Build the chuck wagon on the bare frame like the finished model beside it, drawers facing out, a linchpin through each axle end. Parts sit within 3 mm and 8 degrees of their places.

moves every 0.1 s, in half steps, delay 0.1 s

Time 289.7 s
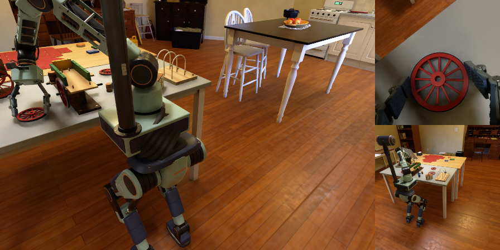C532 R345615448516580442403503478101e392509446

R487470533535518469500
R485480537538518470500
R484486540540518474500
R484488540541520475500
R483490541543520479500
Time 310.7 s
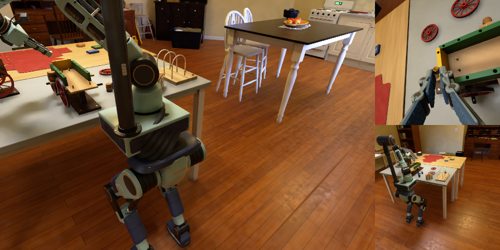C532 R340573507532566569570532437010e401501438

R477558446498492466500
R488578465498492466500
R495584480497494467500
R498576492497496472500
R499556498498496480500
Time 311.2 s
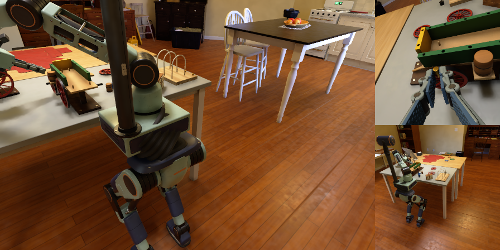C532 R336591496547554570581506441010e385520433

R500536500499498487500
R502516499
R500506500
hold
hold
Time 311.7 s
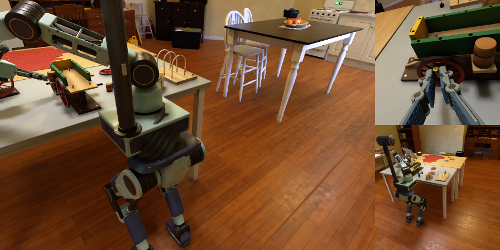C532 R336598496550550571582499442010e381528434

R500502500498498501500
R500508500496498500500
R498516501
R498524501
R500526500e495514491
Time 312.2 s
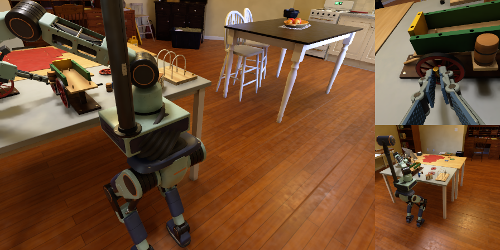C532 R336601496550551570582498443010e381528434

R500522500
R500512500
R502506499498500501500
hold
hold
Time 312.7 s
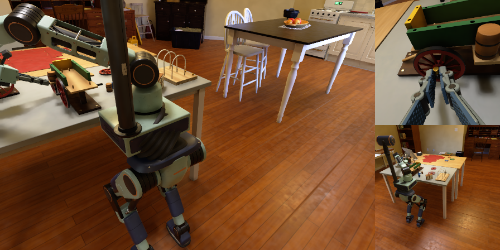C532 R336604496549551570582499443010e380530433

R502510499
R502512499
hold
R502512499
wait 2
R502512499497500499510
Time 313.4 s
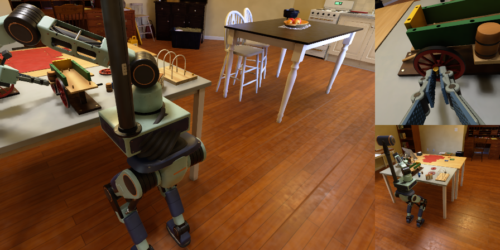C532 R336604496549551571582499443010e380531433

hold
hold
R501500502
R497488495
R490474487
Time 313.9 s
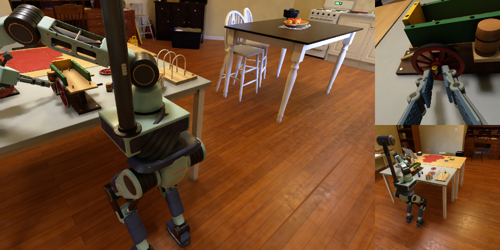C532 R336605496550551570582498443021e379531433

R491450485499502503500
R498426489497504507500
R511410498497510514500
R528410511495516522500
R546422526492522526500
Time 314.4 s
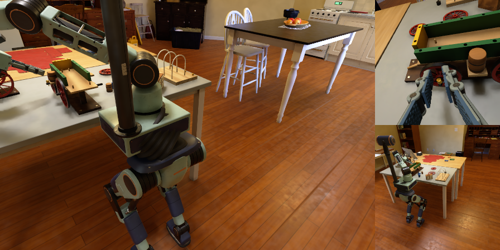C532 R336587493549557566579503439021e383523434

R564436541492524526500
R577456550492526526500
R585474552492526526500
R589486551491528524540
R590494549489528525540e570446528
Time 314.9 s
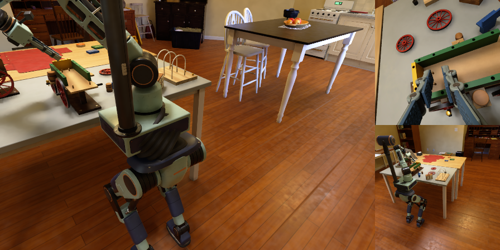C532 R355574506546573550560516422021e401500442

R591498546488528523540
R595498541489530521540
R595500538491530520540
R599502536491532520540
R598506532488532519540
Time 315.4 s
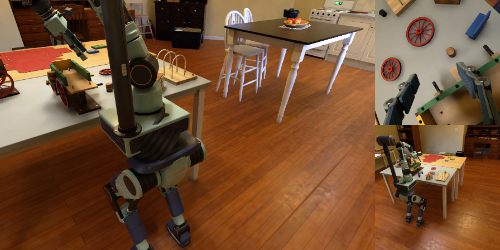C532 R379574517541586532535518408076e421486450

R600510531487532517538
R599520525486532515500
R596532519485532514500
R585546517487532513500
R564556510488530512500
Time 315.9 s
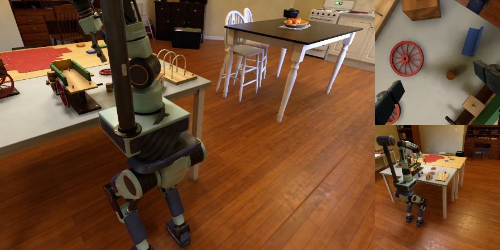C532 R408580525531595507500507400128e437481456

R543556505491524508500
R521548504493518504500e473510516
R505530501495510503500e476508510
R500512500
hold
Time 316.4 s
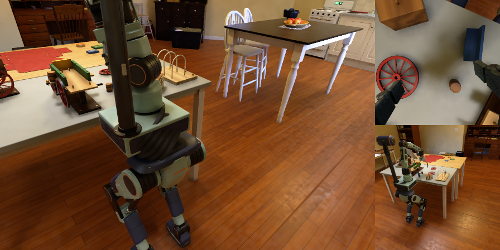C532 R415592526526596494482499402128e433482461

hold
hold
B499498500
B496494500
B492488500
B487481500
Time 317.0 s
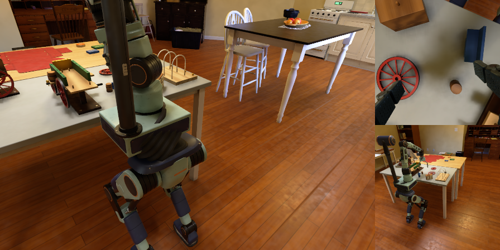C532 R417592526526596495483499402128e435482461

B483475500
B481471500
B479469501
B478467501
B477466500
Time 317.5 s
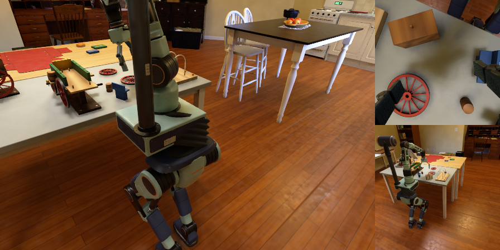C532 R433592528526596495483499402128e451482463

B478467500
B480470500
B482474501
B485478501
B489483500
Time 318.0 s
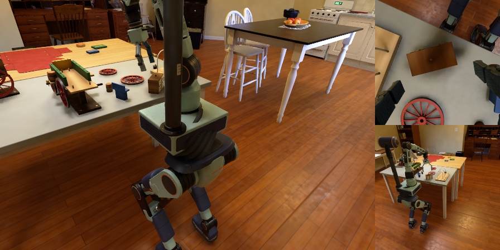C532 R454592530526597495483499401128e472482465

B493489500
hold
R499500498
hold
hold
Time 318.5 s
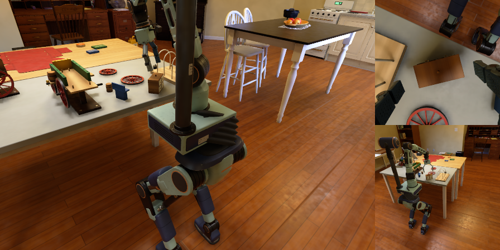C532 R460592530526597495483499401128e478482465

hold
hold
R498508501
R497518502
R498524501
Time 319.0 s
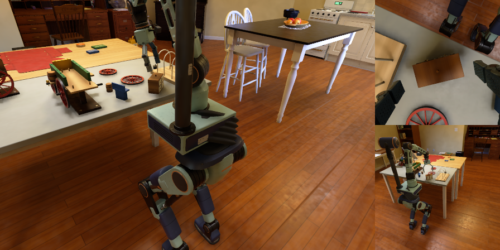C532 R460592531526597495483499401128e477483465

R500524500
R502516499
hold
hold
hold
hold
